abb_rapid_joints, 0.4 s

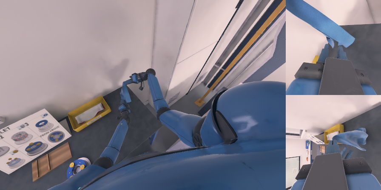R joints 9 28 76 58 -83 -12, 675 -117 281, 36 79 -49, 31 -60 -74, 2. L joints -36 12 62 -80 -25 28, 619 -58 111, 93 -16 -32, -36 -44 -83, 32. Torso joints 840. Base. Camera 97 -28 906, 54 -22 -81, -38 -92 0
T_ROB_R: MoveAbsJ [8.7,27.9,75.9,57.5,-83.3,-12.4], vmax, fine, tool0;
T_ROB_R: g_MoveTo 1.8;
T_ROB_L: MoveAbsJ [-35.8,12.3,61.6,-80.3,-25.1,27.5], vmax, fine, tool0;
T_ROB_L: g_MoveTo 32.2;
Set_torso [839.6];
Set_base [0.0,0.0,0.0];

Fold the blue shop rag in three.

T_ROB_R: MoveAbsJ [8.7,27.9,76.0,57.6,-83.3,-12.4], vmax, fine, tool0;
T_ROB_R: g_MoveTo 1.7;
T_ROB_L: MoveAbsJ [-35.0,15.7,55.6,-85.8,-24.1,33.3], vmax, fine, tool0;
Set_base [0.0,0.1,0.0];
